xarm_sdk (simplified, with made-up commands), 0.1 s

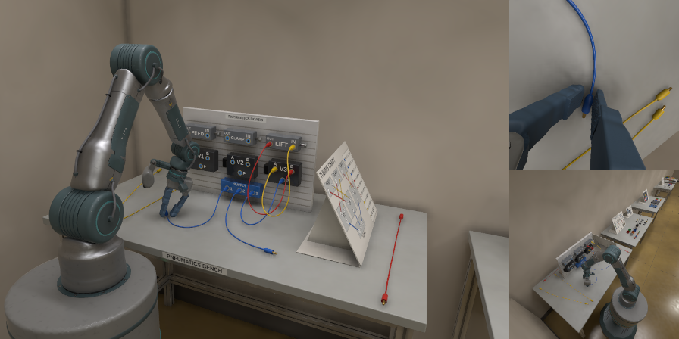R 440 119 14, -23 24 -94, -66 68 33, 18. Base. Camera -523 -722 593, 85 43 -31, 46 -89 3
arm.set_servo_cartesian([440.0, 119.5, 13.5, 160.8, 0.0, -135.9])
arm.set_gripper_position(171)
base.move(0.0, 0.0, 0.0)

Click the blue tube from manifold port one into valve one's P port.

arm.set_servo_cartesian([439.7, 119.4, 10.7, 160.7, -0.1, -136.0])
arm.set_gripper_position(187)
base.move(0.0, 0.2, 0.0)
